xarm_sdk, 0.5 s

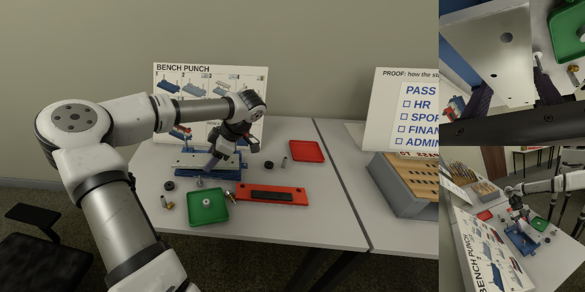R 713 77 67, -1 49 -87, -100 -1 0, 58. Base. Head 5 40. Camera 255 7 514, 76 6 -64, 8 -100 0
arm.set_servo_cartesian([713.4, 76.9, 66.7, 180.0, 29.4, -89.2])
arm.set_gripper_position(446)
base.move(0.0, 0.0, 0.0)
head.move(4.6, 40.0)

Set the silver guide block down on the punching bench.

arm.set_servo_cartesian([699.4, 110.4, 126.8, 179.8, 11.8, -81.8])
arm.set_gripper_position(344)
base.move(0.0, 0.1, 0.0)
head.move(4.5, 40.0)
